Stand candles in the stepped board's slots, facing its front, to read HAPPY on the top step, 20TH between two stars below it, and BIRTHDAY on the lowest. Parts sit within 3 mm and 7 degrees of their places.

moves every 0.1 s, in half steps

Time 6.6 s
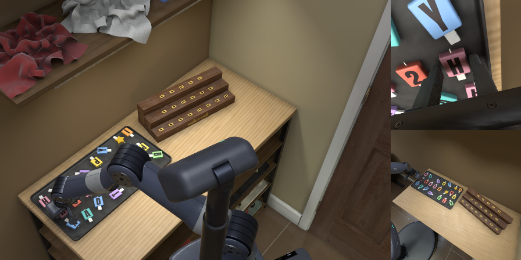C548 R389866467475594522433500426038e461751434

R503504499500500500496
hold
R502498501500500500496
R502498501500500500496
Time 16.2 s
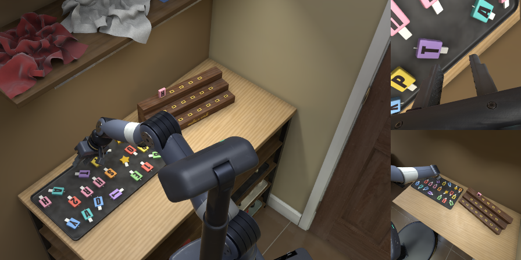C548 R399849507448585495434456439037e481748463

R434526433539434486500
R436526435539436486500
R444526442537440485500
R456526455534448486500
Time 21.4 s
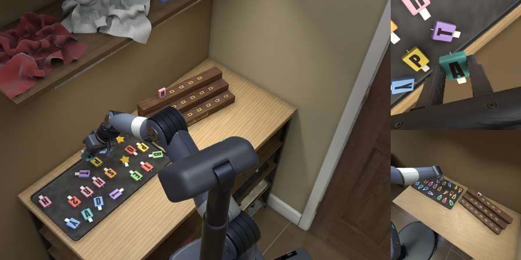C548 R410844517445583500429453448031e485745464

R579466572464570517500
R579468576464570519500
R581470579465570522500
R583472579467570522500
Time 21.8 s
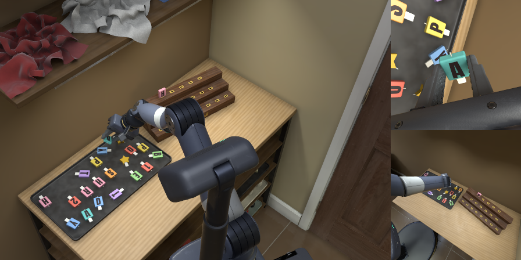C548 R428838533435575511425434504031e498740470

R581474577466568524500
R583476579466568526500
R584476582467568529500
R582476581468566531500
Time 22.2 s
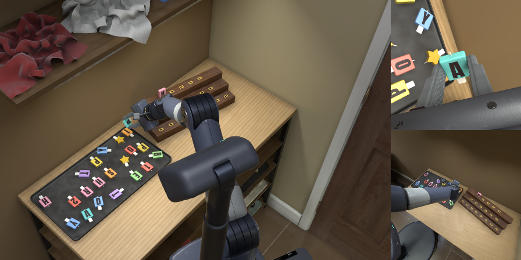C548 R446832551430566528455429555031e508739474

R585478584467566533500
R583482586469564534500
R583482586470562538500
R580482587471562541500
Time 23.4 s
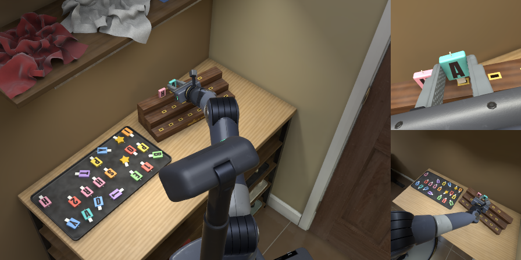C548 R487829600444535575580497560031e526755489

R499504510497506509500
R497500501499502504500
hold
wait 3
R499498497
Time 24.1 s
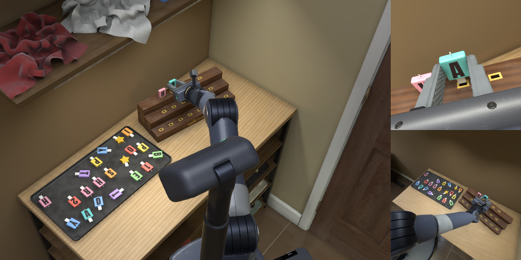C548 R486829601445535576581500559031e526757490

hold
R499498497
hold
hold
R500502500
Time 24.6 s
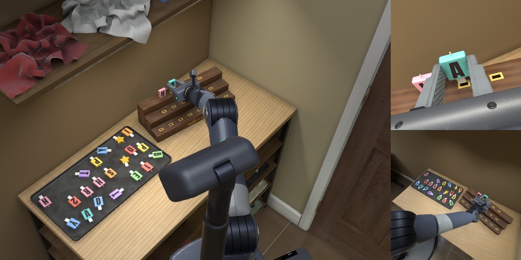C548 R486829601445535576581500559031e526757490

R500506500
R500508500
R503506499
R503508499
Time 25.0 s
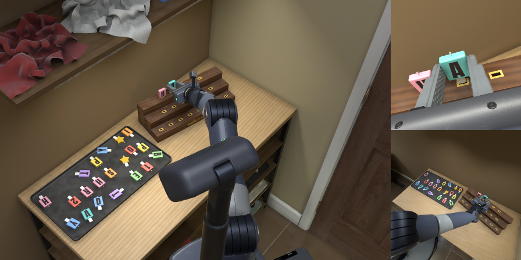C548 R486831601445535576581500559031e526758491

R501510498
R501506498
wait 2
R501498498
R501500498
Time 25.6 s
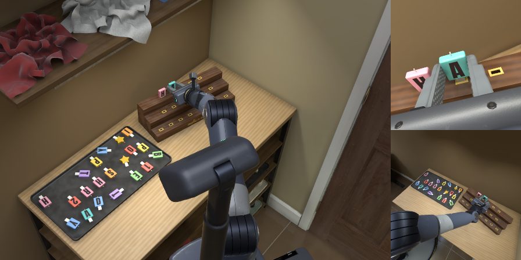C548 R486833601445535576581500559031e526759491

R501506498
R501512498
R501512498
R501506498500502500510
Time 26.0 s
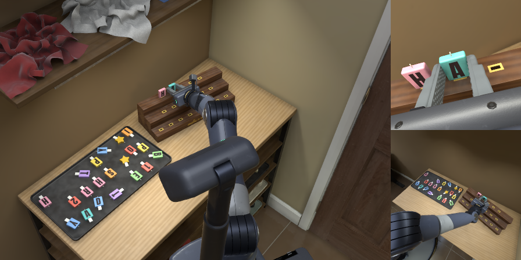C548 R486835601445535576581500559031e526761492

R501502498499502502506
hold
R503500499500500500500
R503496497
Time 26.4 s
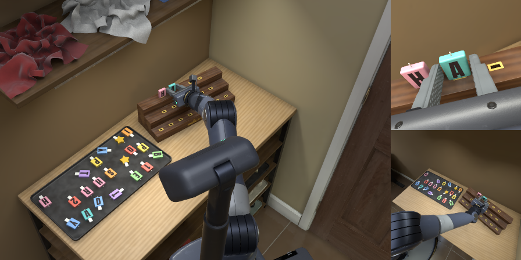C548 R486835601445535576581500558037e525761492

R508490488
R512482479501498498500
R509480474505490487500
R498484468509480474500
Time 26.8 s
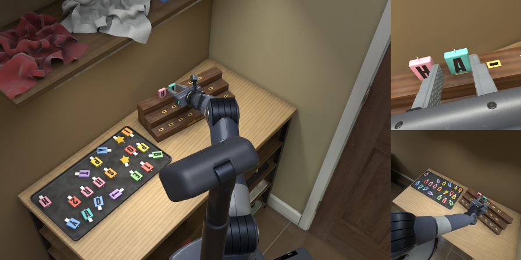C548 R488832597444537574578493562037e527757490

R480492455515470463500
R463498441518460455500
R446504429520452448500
R436508423522446444500
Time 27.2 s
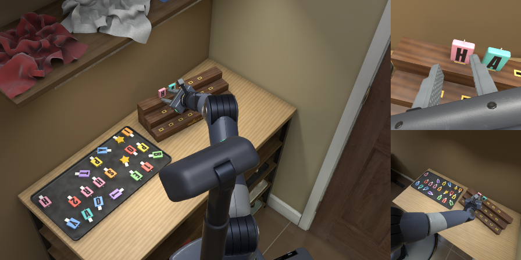C548 R478833584438549561546461579037e525749486

R428514420523440447500
R429516423524440449500
R427518424525440452500
R424518425526438454500
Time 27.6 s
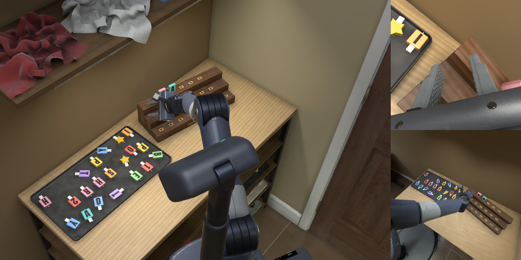C548 R462836568436564542489438578037e517744481

R426522428528436457500
R427522428527436459500
R429522431527436459500
R427524430529434459500
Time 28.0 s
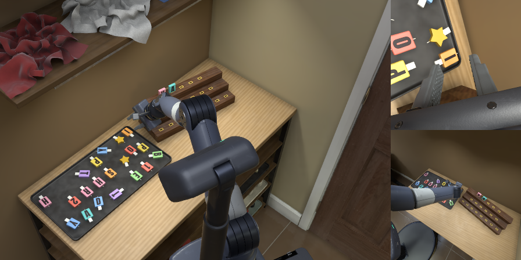C548 R445841553442577527437437546037e507743477

R430526433530434464500
R431526436530434464500
R432526439529436466500
R432528439529434466500
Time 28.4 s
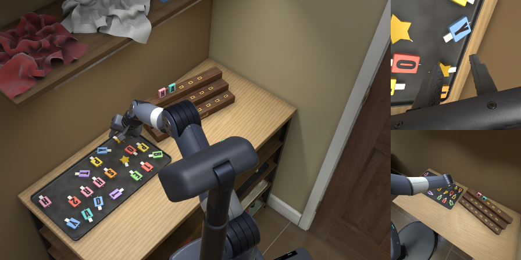C548 R430848539454587518411454494037e495745472

R434530441531434466500
R439532445531436466500
R447532450529440470500
R457530460526446473500
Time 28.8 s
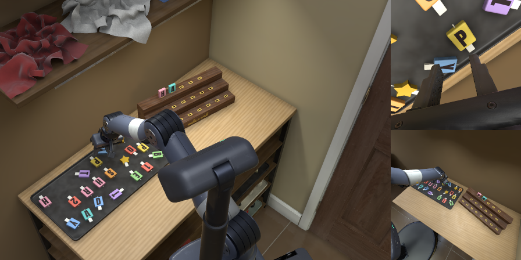C548 R417855528467592519418482445037e483750467

R469528472520456477500
R481524483517466481500
R491516490511480487500
R498508493506490494500
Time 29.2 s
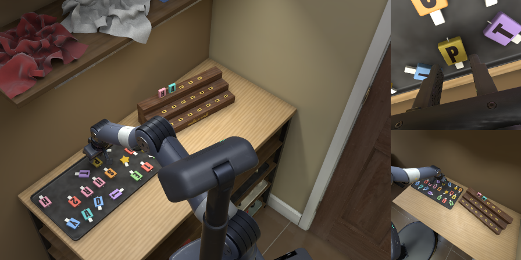C548 R412860525475594523431499427037e477755464

R503504497503494497500
hold
R502498501
hold
R503500499
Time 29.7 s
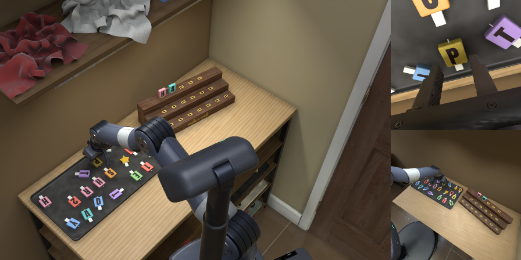C548 R412860525475594523433501426037e476755464

R503510499
R504520501497500501500
R504522501
R504520499500500500500
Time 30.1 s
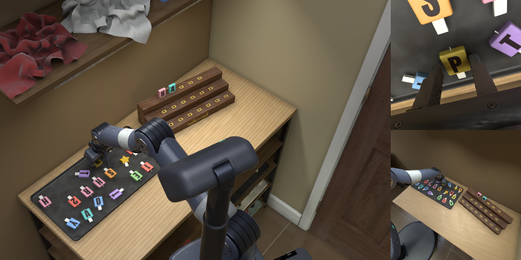C548 R413865525475594522433499426037e476758465

R501512498
R501504498500500500496
hold
R503498499500500500496
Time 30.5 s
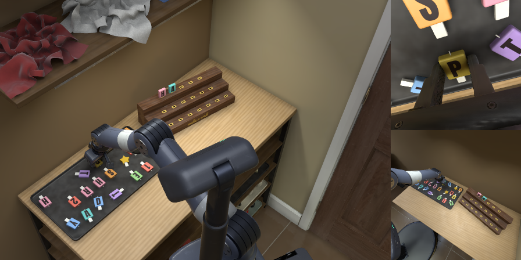C548 R413866525475594522433500426032e475759465

hold
R502496501500500500496
R502486501
R504472499499502502500
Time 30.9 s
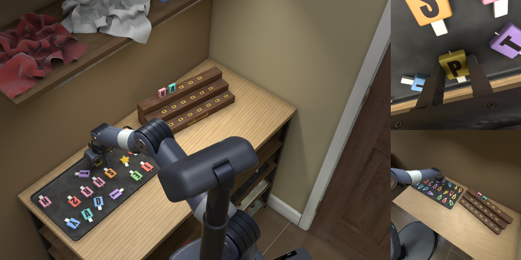C548 R412865525475594522433500426031e475758465

R509462503495514509500
R518460510488530515500
R535456523480544521500
R551452537476554528500
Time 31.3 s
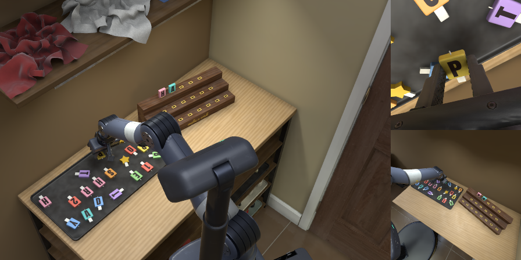C548 R418856529469593520417483446031e481752466

R566450548472564531500
R575450553472570533500
R579452559472572533500
R584454563471572534500
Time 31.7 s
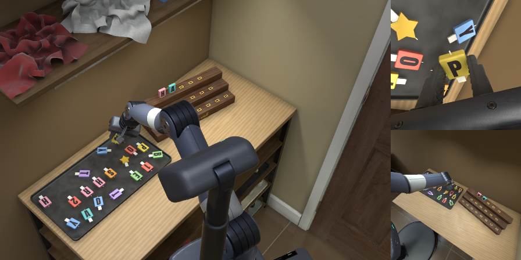C548 R434845541456588520410455501031e494744471

R584458563473570535500
R585458565473570535500
R585460567472568537500
R586464570474568538500
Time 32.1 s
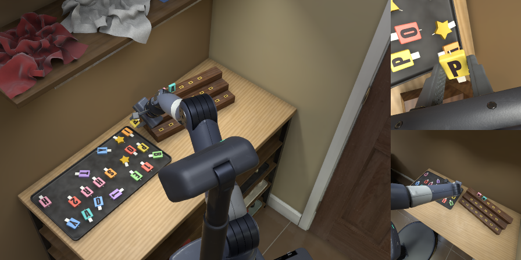C548 R452837556446579529440440553031e507740475

R587464572476568540500
R588464575477568543500
R588466577476566545500
R587470579477564547500
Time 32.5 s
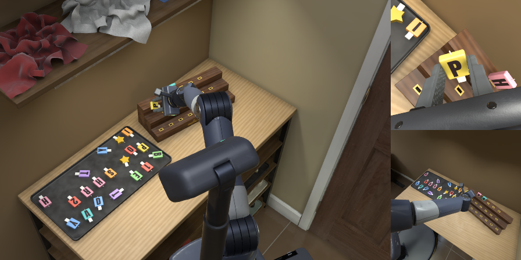C548 R472830572441567545496442581031e519740478

R588472583478564552500
R583474584480562552500
R578480586481560555500
R574486591482558559500
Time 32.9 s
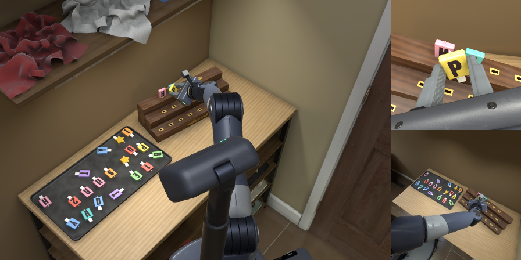C548 R490825591442551563554466577031e528746484

R557496585485548556500
R538504574489538549500
R518510557493528540500
R501514539495518528500
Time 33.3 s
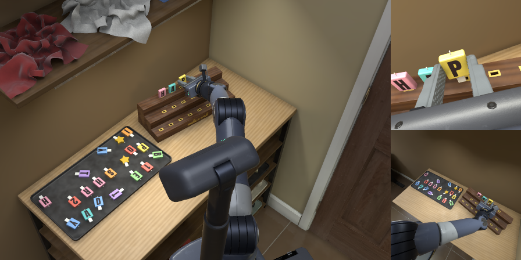C548 R497827606445537575579496561031e532758491

R494510523497508516500
R492506510499502508500
hold
hold
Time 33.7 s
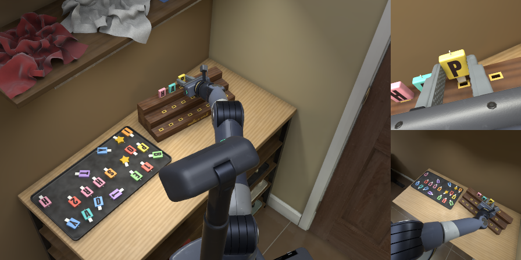C548 R496829609444535576581501559031e532763493

hold
R501502498
R501508498
R501510498
R501510498
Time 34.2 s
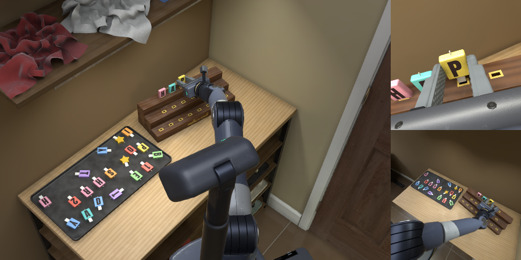C548 R496830609444535575581501559031e532764493

R501510498
R501510498
hold
R501500498
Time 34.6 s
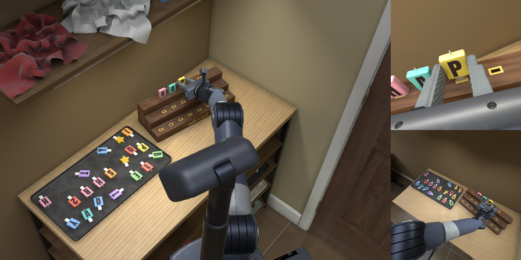C548 R496833609444535575581501559031e532765494

hold
hold
R501506498
R501512498
R499512497
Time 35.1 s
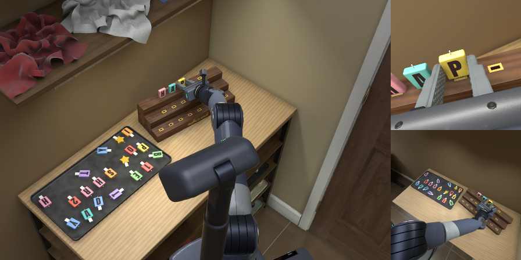C548 R496834609444535575581500559031e532766494

R499508497500502500510
R501504498500502500505
R503498497500500500500
R508490488
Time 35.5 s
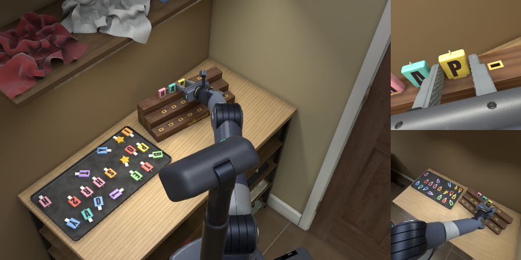C548 R496835608445535576581501559036e531767494

R514482479501498498500
R514478473505492485500
R507480467510484470500
R496484456515474457500
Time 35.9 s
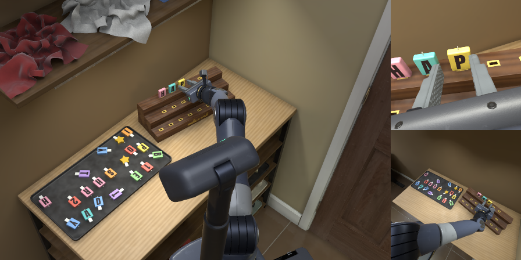C548 R498831602444540573575485565036e533759492

R487488445521466446500
R476494435524456436500
R466498427528446431500
R460504427527442433500
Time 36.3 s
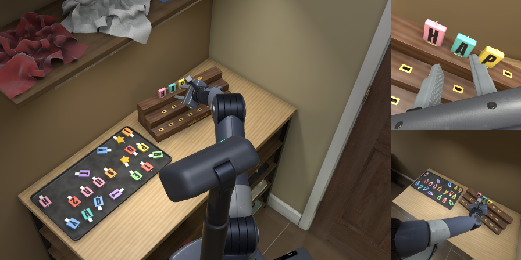C548 R492830588443554562531445577036e531748486

R457508428529440436500
R455512429528436438500
R455514429530434438500
R454518431528432442500
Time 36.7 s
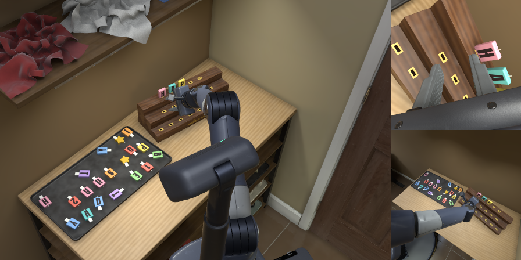C548 R482833573446569548465430562036e525741480

R451522432528430444500
R453524435527428448500
R456526438526428450500
R456530438527426452500
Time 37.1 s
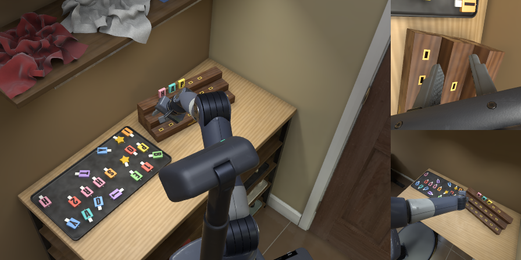C548 R471839560453581535417446515036e517738476

R455532440526424454500
R458540445525424453500
R461546448524424455500
R466548457520428460500
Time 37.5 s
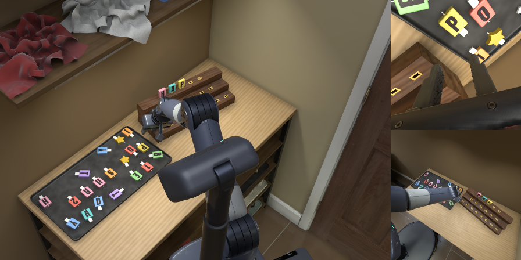C548 R462849548465590527413479456036e508739474

R474548466516438465500
R483546477512452472500
R491542484507464479500
R496530492504476489500
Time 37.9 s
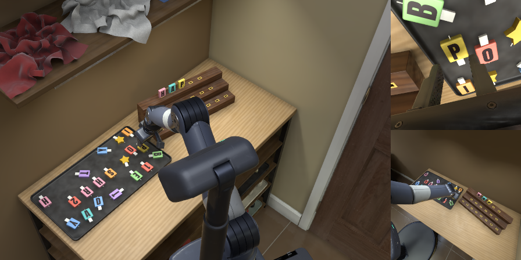C548 R458858544474594523431498428036e502744475

R499518496502488494500
R501508498501496496500
hold
R503498499
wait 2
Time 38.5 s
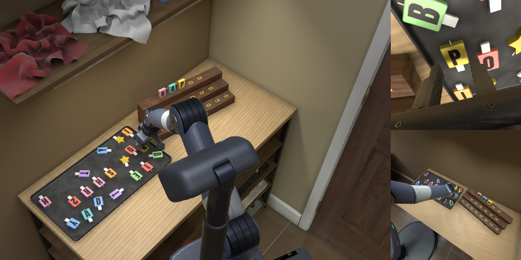C548 R458860544475594523433500426036e500746476

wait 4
R502512501
R502524501499498502500
R501528498
R501522498
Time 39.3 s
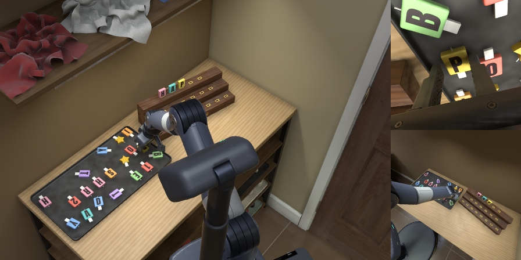C548 R458865544474594522434500425036e500749478

R501514498
R502504501502500501496
hold
R503498499500500500496
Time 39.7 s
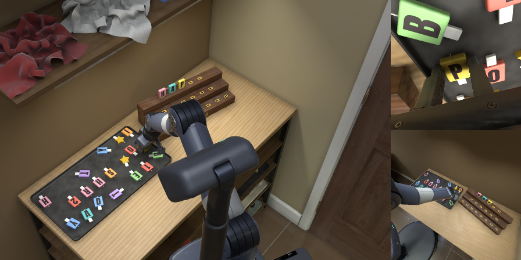C548 R458867544474594523434500425032e500750478

hold
R501496498500500500496
R501484498
R503470499499502502500
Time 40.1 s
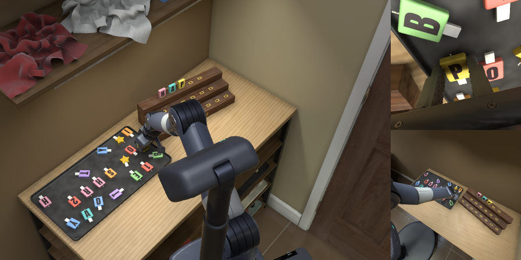C548 R458865544474594523434500425031e500749478

R506458502497514508500
R509450505495528513500
R518440515491542520500
R529434525486556527500
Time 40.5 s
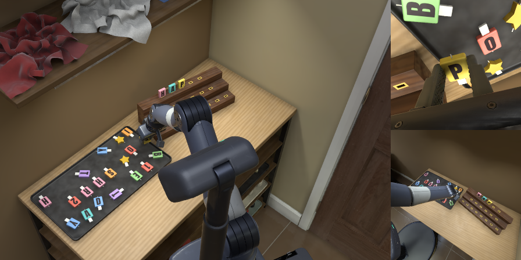C548 R461853546469592525418488444031e504743475

R540432537484568535500
R548436544482574538500
R553442550480576540500
R556446553479576542500
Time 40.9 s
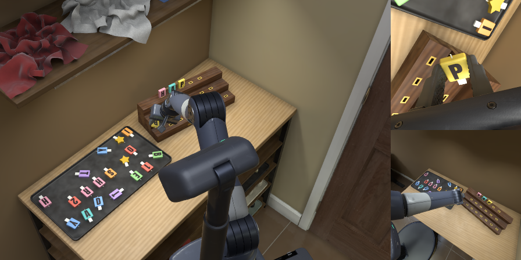C548 R471840557460585533409457499031e513737474

R557450556479574543500
R556456558478572545500
R557458562477572549500
R556462564477570549500
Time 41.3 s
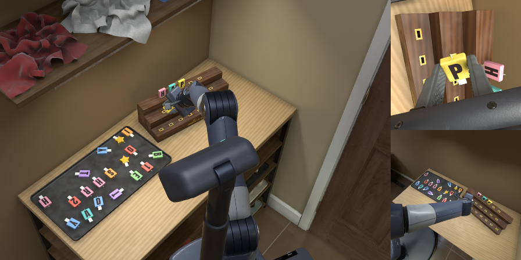C548 R484831570452576544444435551031e522736476

R557466566476570551500
R557468566477568553500
R557472568478564556500
R555474572477564560500
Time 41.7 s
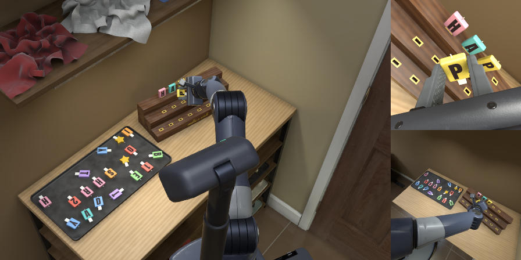C548 R496825585448564556505436577031e530740480

R552480575476560564500
R547484578478556564500
R542494580477552566500
R532500579479546567500
